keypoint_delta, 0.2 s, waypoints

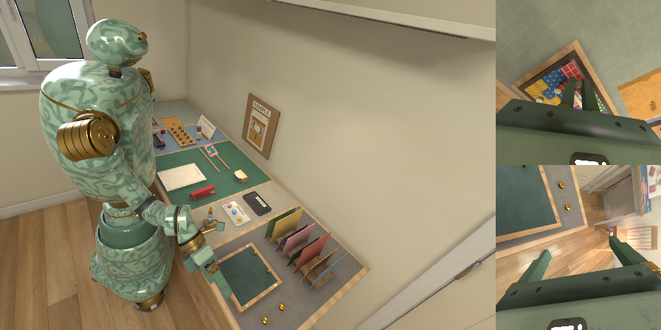R 17 632 294, 60 67 -44, 36 -72 -60, 110. L -597 740 1483, 0 100 0, 99 0 -17, 14. Base. Camera 777, 9 59 80, 99 -15 0

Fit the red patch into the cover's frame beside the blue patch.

R501500500499500501500502500 L500507500487501503514501498 B500500500
